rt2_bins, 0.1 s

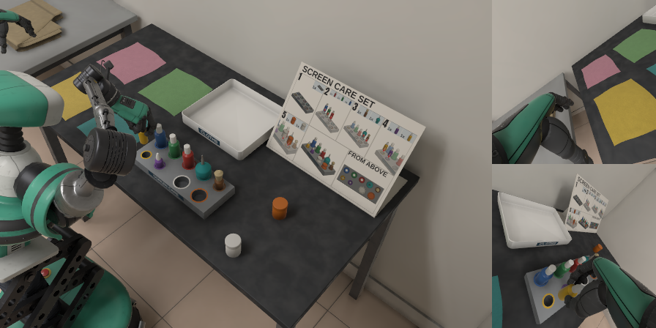R 434 -196 149, 1 -3 -100, 48 -88 3, 17, tips 15 29 124, 23 61 125, 6 62 125, -10 43 56, -22 42 51. L 469 382 215, 0 0 -100, -100 0 0, 96, tips 15 12 123, 21 -106 124, 4 -106 125, -13 -107 122, -28 -104 102. Base. Camera -216 -1005 1124, 55 37 -75, 56 -83 1

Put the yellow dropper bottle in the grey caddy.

0 129 129 121 128 128 128 249 128 128 128 128 128 128 128 128 128 128 128 128 128 128 128 128 128 128 128 128 128 0 128 128 128 128 128 128 128 128 128 128 128 128 128 128 128 128 128 128
